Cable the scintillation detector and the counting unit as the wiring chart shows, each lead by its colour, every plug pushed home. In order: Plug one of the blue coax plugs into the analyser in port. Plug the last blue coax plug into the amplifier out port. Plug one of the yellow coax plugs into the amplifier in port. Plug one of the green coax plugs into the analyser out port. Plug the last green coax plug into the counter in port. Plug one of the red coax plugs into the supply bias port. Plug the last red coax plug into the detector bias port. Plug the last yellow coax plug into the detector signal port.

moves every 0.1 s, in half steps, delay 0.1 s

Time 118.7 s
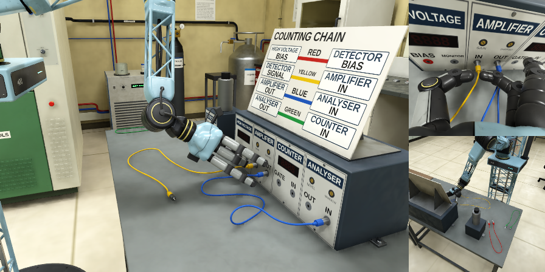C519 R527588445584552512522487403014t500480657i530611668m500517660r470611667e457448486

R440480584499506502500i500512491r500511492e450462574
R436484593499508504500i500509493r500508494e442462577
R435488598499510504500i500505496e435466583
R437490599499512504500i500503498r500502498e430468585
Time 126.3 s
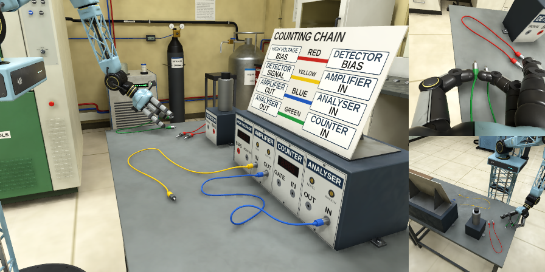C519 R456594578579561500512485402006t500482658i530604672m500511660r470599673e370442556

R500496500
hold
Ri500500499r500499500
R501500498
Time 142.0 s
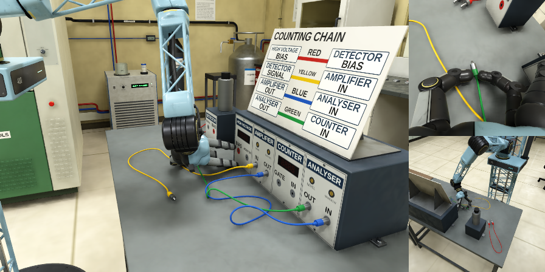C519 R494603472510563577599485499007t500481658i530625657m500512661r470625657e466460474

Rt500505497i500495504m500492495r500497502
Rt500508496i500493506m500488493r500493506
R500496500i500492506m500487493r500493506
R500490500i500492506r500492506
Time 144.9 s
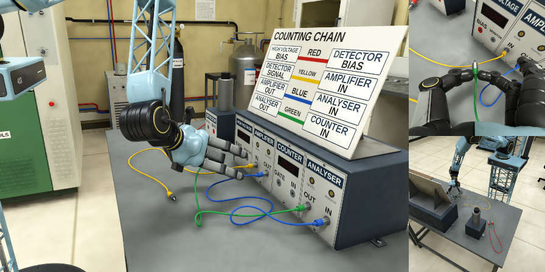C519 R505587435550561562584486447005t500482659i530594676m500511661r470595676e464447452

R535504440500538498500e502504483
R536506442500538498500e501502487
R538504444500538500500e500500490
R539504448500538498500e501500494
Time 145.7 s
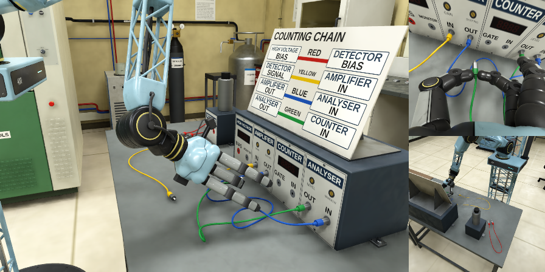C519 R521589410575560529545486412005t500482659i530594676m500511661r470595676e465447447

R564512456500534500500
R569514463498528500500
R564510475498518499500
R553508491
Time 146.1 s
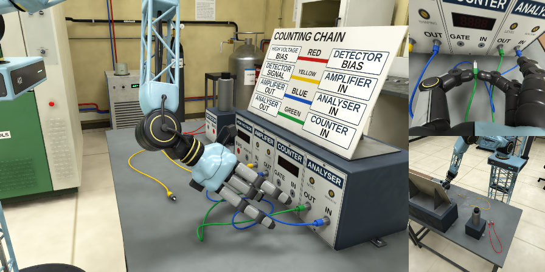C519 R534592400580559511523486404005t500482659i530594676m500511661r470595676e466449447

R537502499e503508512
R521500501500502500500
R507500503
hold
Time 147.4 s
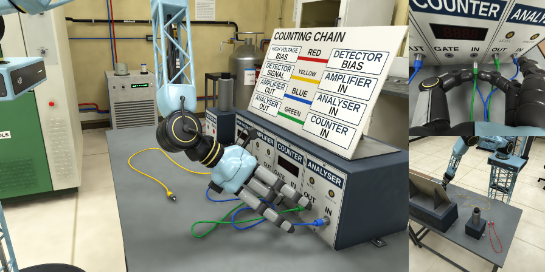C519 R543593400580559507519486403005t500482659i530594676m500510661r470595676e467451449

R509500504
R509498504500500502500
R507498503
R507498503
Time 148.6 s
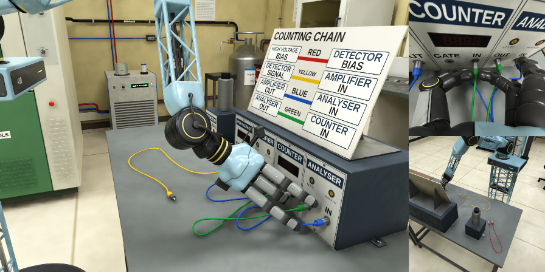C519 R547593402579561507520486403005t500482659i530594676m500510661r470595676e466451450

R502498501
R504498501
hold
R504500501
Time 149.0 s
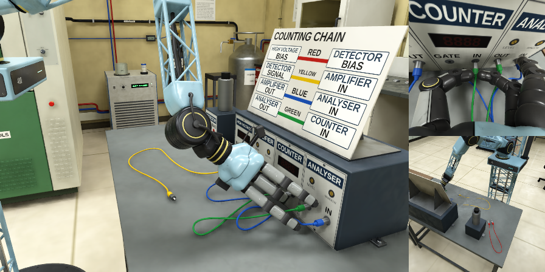C519 R547593402579561507520486403005t500482659i530594676m500510661r470595676e466451450

R504500501
hold
hold
R506500501t500512493i500502499m500481488r500502499
R508500498t500515491m500477485r500501500
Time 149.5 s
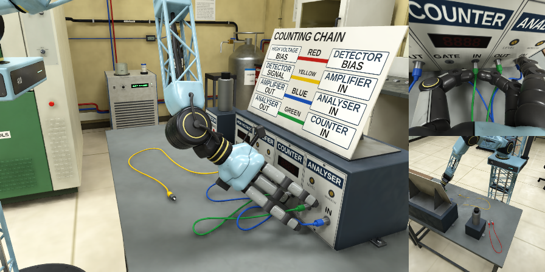C519 R547593402579561507520486403005t500482659i530594676m500510661r470595676e466451450

R508500498i500501500m500476484
R510500500t500516491
R511500502i500499501r500499500
R513500503
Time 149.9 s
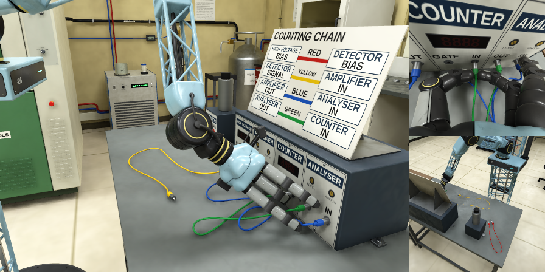C519 R548593401579561507520486403005t500483658i530596676m500511662r470595676e466451449

R515500505
R518498506
R518498506
R518500506e501504514
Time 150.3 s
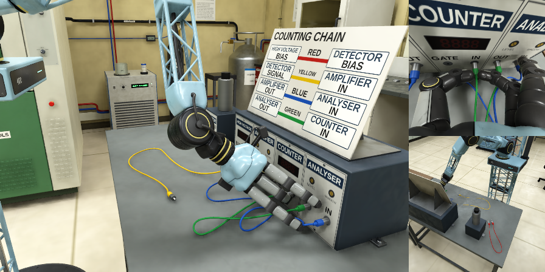C519 R549593402579561507520486403005t500483658i530595676m500511662r470593677e466451449

Re503508512
R514502505
hold
hold
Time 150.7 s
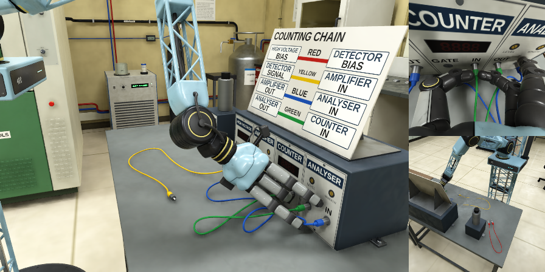C519 R550592402579561507520486403005t500483658i530595676m500511662r470593677e467452450

hold
hold
R506500501
R502500500t500511494i500506497m500481487r500508497
R500500500t500503497i500517491m500495494r500517491
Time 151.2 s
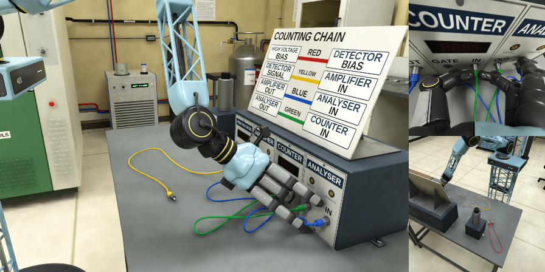C519 R550592402579561507520486403005t500483658i530595676m500511662r470594676e467452450

R500498498t500497500i500523485m500506498r500521488
R498496499t500496500i500520486m500508498r500517489
R491492498t500495501i500514489m500509500r500520485
R477486499t500497500m500504500r500521482
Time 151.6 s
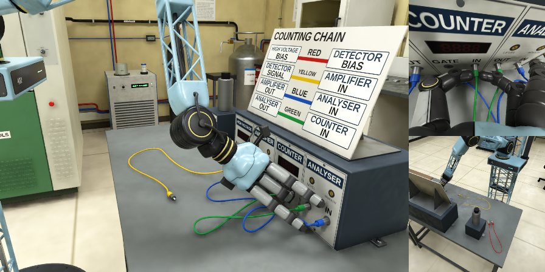C519 R550592402579561507520486403011t500481658i530617663m500515660r470611668e467451450

R462480503t500499500r500518484
R438478515500502500500r500504496
R418480526500506500500r500496504e481464533
R406480539500510500500r500494506e479464550
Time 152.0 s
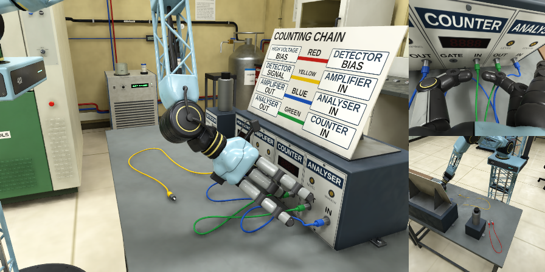C519 R540588404579561506518486403018t500479658i530624657m500520660r470630652e463444453

R400484548500514500500e477468561
R401488558500520500500e474468574
R402492564500526500500e469474587
R406492572498532500500e462476601
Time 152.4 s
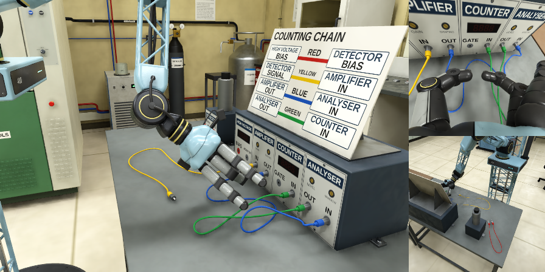C519 R520585413579561497507486401018t500479658i530624657m500520660r470625657e458438468

R409494575498534500500e456480611
R412496580500536500500e449484621
R417498583500536500500e440488627
R423500584498536500500e431490627
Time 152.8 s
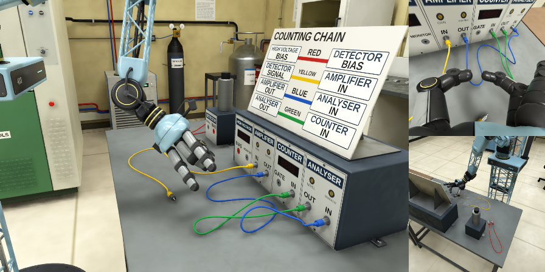C519 R504584426577561481487486402018t500479658i530624657m500520660r470625657e451435484

R432500586498536500500e423490625
R438500587498534500500e415492619
R444500585498532500500e410494614
R450502582500532500500e408498604
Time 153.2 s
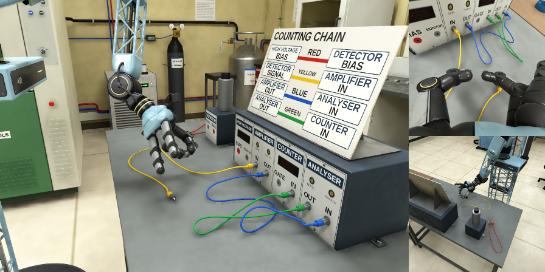C519 R488583445569561461461485409018t500479658i530624657m500520660r470625657e433432513

R457504578500528500500
R463504577500526502500
R468504573499526502500
R472506574500524500500e441500547
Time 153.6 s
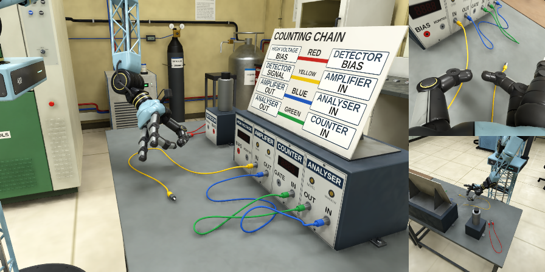C519 R479583460560561449445486418018t500479658i530624657m500520660r470625657e416432529

R474508572500524500500e478492511
R474506574500524500500e513482478
R475508586500528502500e543484455
R475510603500532502500e546496460
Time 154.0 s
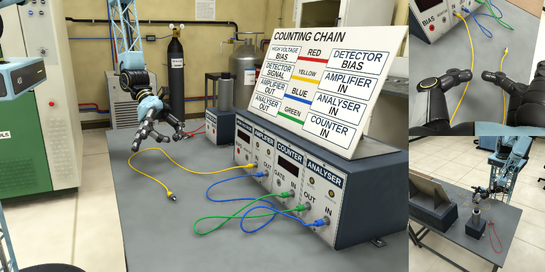C519 R474584475551561439432486428018t500479658i530624657m500520660r470625657e416429527

R480510614500536502500
R483510617500538502500
R487512618500538502500
R495514616500536500500
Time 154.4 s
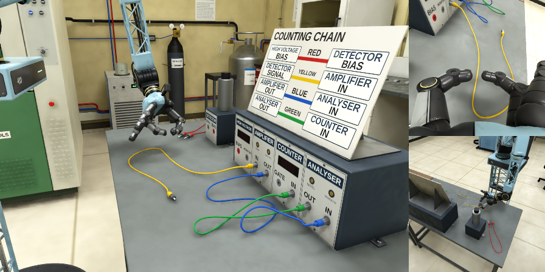C519 R469586497534561428416485448018t500479658i530624657m500520660r470625657e422434526

R501516617500536500500
R507518617500536500500
R515518616500532502500
R521520614500528500500
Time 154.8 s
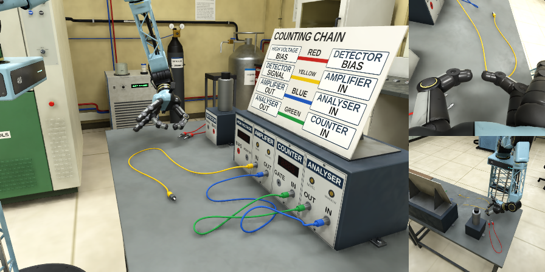C519 R469588518517561423407485467018t500479658i530624657m500520660r470625657e426443529

R527522613502522500500
R532526608502516500500e508594533
R537526594500510500500
R535528578500504498500
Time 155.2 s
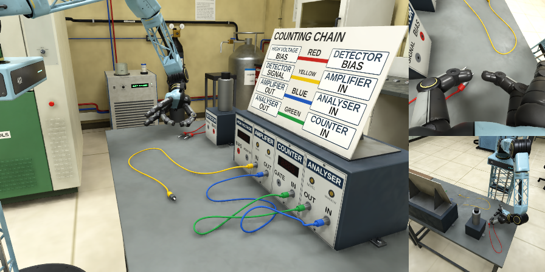C519 R474593543503561421403484484018t500479658i530624657m500520660r470625657e429466536

R531526552
R524524531501500498500
R515518513
R509512504
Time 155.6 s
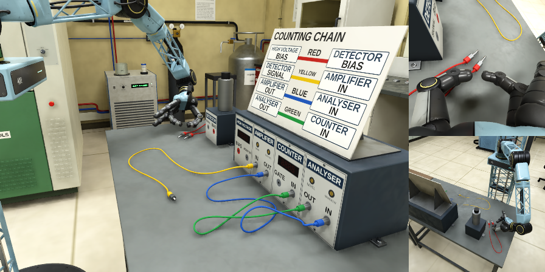C519 R479597552501561421402484486018t500479658i530624657m500520660r470625657e430476538

hold
hold
Rt500499500
R499500496t500496500m500504500
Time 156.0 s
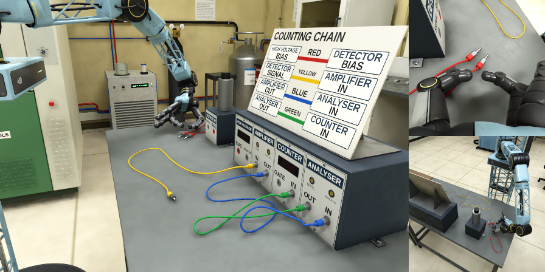C519 R480599553502561421402485486018t500479658i530624657m500520660r470625657e430478538

R498500492t500493500m500507500
R500500490
R499502488
R499504488500498500500t500498500
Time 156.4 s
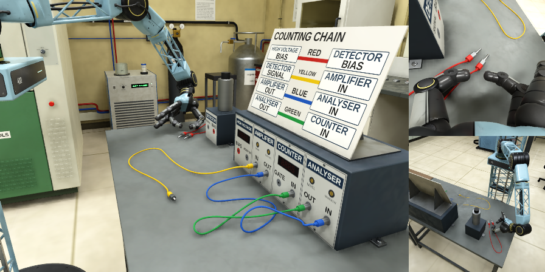C519 R480599552502561421402485486028t500473658i530624657m500525660r470625657e430477538

R499504488
R500502490
R500504490
R498504490
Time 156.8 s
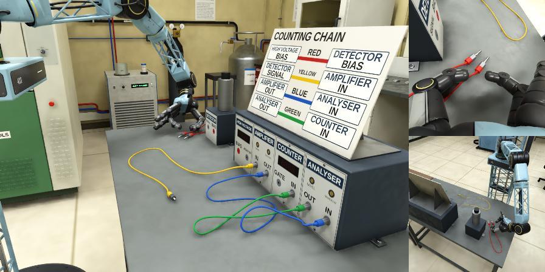C519 R480600549503561421402485485031t500472658i530624657m500526660r470625657e431475537

R497506488
R498506490500498500500
R500506492
R499506494
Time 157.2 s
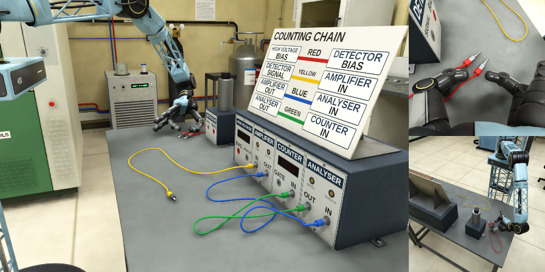C519 R480601547504561421402485484032t500472658i530624657m500526660r470625657e431475537

R498508492
R498510492
R499508494
R499506496
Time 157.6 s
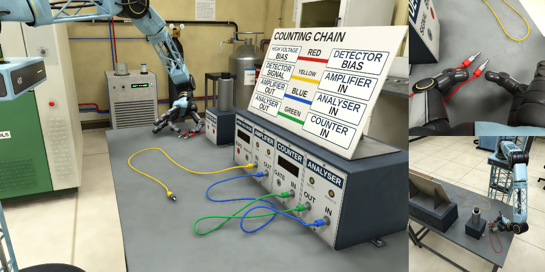C519 R480603546504561421402485484032t500472658i530624657m500526660r470625657e431475537

R500506498
R499508496
R500500500
Rt500499501
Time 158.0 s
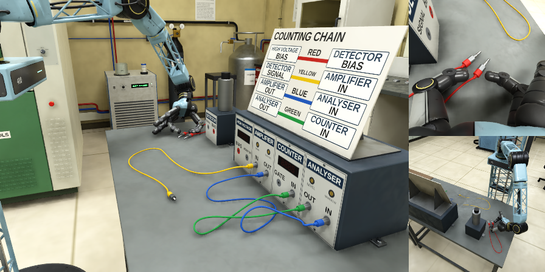C519 R480603546504562421402486484031t500472657i530624657m500526660r470625657e431476537

hold
Rt500499501
hold
hold
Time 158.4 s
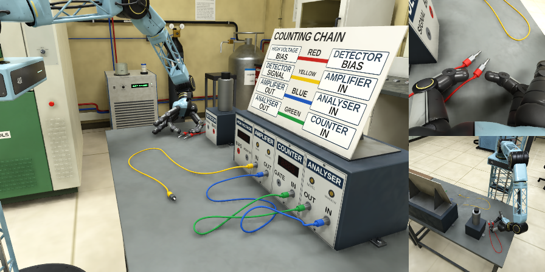C519 R479603546504561421402485484032t500471658i530624657m500526660r470625657e431476537

Rt500502500m500499500
R500500500500500502500t500505500m500495500
hold
Rt500504500m500495500
Rt500503500m500495500
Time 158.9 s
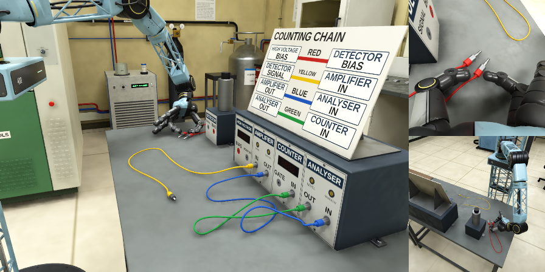C519 R480603546504562421403485484023t500476658i530624657m500522660r470625657e432476537

Rt500503500m500495500
Rt500503500m500495500
R500500498t500504500m500495500
Rt500504499m500495500
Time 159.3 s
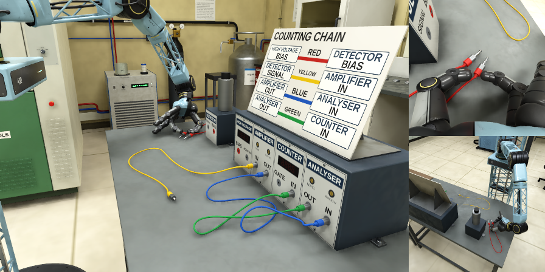C519 R479603546503562421403485484015t500478658i530624657m500517660r470625657e432476537

Rt500504499m500495500
Rt500504500m500495500
Rt500504500m500501500
Rt500502498i500499501m500495497r500499501
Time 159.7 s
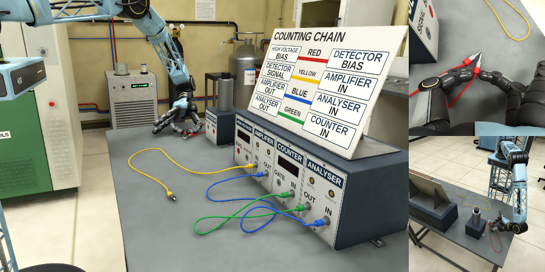C519 R479603546503562421403485484008t500481658i530624657m500513661r470625657e432476536

Rt500505497i500493506m500490495r500493506
Rt500507496m500486493
R500494500i500492506r500492506
R500486500i500492506r500492506
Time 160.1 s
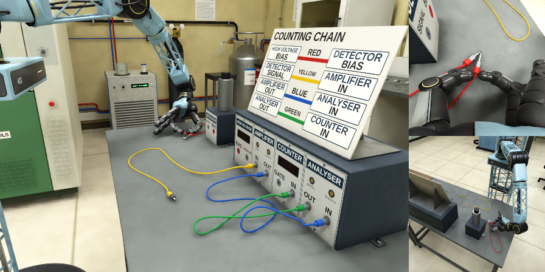C519 R479603546503562421403485484008t500482658i530618662m500513661r470619662e432476536

R500476500i500492506m500487493r500492506
R500466500t500508495i500492505r500492505
R500462500i500492505r500492505
R500462498i500492505r500492505
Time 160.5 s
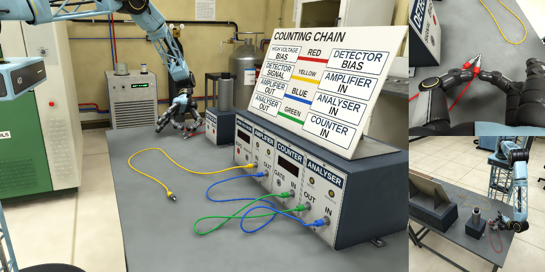C519 R479597546504562421403485484007t500482659i530607670m500512661r470607670e431470535

R500470500i500492505r500492505
R500482500r500492504
R500492500
hold
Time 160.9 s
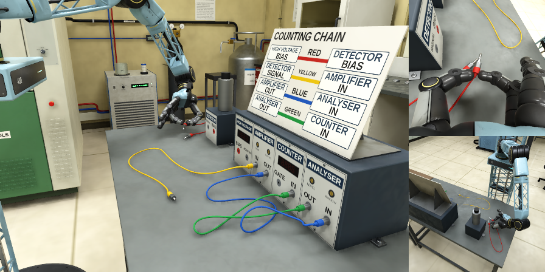C519 R479593546503562421403485484007t500482659i530600675m500512661r470598675e431467535

Rr500497501
hold
hold
hold
